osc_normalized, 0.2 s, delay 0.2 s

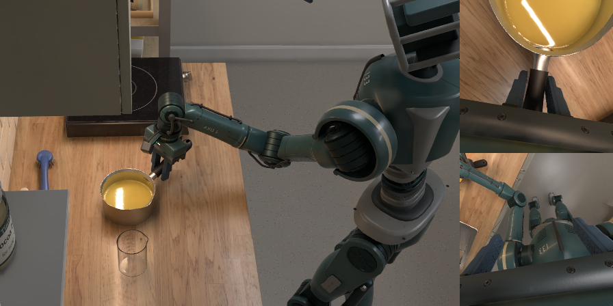R 284 51 566, 0 0 -100, 0 -100 0, 110. L 484 369 53, 2 16 -99, 99 -11 0, 28. Camera -389 1318 1468, 40 -57 -72, -77 -63 7

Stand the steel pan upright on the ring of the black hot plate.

[0.000, 0.000, 0.000, 0.000, 0.000, 0.000, -1.00, 0.000, 0.000, 0.000, 0.000, 0.000, 0.000, 0.21]
